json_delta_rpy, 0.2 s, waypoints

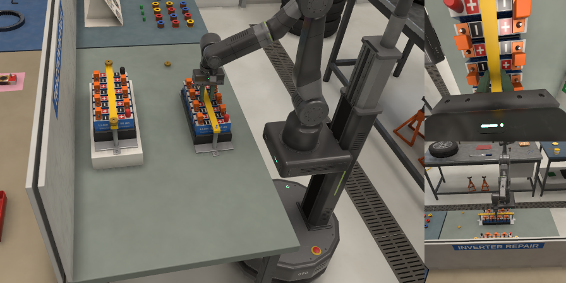R 439 -110 100, 1 -1 -100, 100 1 1, 23. Base. Camera 765 1121 1067, -21 -70 -68, -97 21 8

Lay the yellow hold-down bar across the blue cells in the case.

{"arm": {"position": {"x": -0.7, "y": 0.2, "z": -1.3}, "grip": 0.30}}
